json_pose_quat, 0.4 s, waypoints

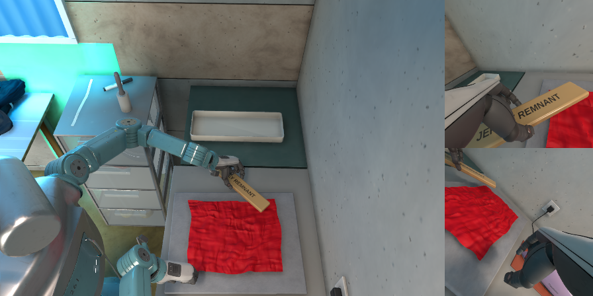R 428 22 118, 0 0 -100, 100 7 0, 27, tips 15 17 125, 15 76 126, 6 43 75. L 575 404 91, 32 -29 -90, -68 -74 0, 29, tips 15 -15 124, 15 -75 125, 6 -45 63. Camera 567 -306 1194, -4 62 -79, 100 6 0
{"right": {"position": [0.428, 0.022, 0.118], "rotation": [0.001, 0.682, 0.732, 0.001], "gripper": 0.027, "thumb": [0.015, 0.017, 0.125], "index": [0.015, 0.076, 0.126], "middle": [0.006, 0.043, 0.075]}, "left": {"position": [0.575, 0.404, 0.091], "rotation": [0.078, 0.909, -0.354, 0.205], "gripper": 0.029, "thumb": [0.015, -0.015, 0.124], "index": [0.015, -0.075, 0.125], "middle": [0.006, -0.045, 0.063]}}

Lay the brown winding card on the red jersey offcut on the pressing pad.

{"right": {"middle": [0.006, 0.043, 0.074]}, "left": {"position": [0.552, 0.312, 0.087], "rotation": [0.121, 0.811, -0.544, 0.180], "gripper": 0.014, "thumb": [0.016, -0.033, 0.121], "index": [0.017, -0.057, 0.122]}}
